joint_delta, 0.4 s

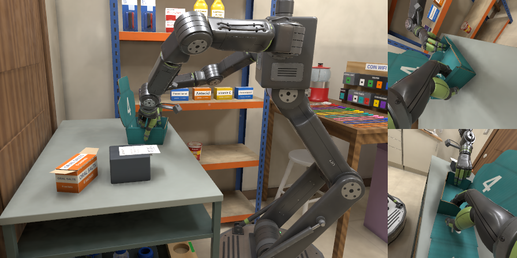R joints 55 24 -55 49 109 -80 -75, 520 -107 35, -22 26 -94, 5 96 26, 25, tips 15 27 125, 24 67 125, 6 67 125, -10 40 66, -21 39 59. L joints 95 34 -134 88 -17 15 77, 518 112 34, 28 -7 -96, -5 100 -8, 18, tips 15 -33 125, 24 -67 126, 6 -65 125, -9 -40 64, -21 -39 59. Torso joints 422. Base. Camera 215 1235 372, 10 -96 -26, -99 -11 2

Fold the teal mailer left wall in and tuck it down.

R500500500500500500500501t500500500i500500500m500500500r500500500l500500500 L431548588479510543443482t505462479i498521492m499521489r499499496l501500496
